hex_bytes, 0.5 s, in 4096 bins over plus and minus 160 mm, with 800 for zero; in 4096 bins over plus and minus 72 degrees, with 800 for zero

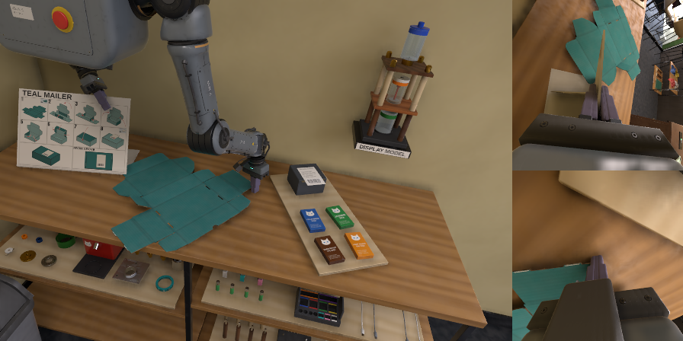R 82 822 1055, 8 99 -6, 76 -10 -64, 0. L -524 604 1222, 57 71 -42, -6 -47 -88, 9. Base. Camera 836, 6 57 82, 99 -10 0

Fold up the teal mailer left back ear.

88C7907F37F98007D4FF9800800800800800800FFF800800800
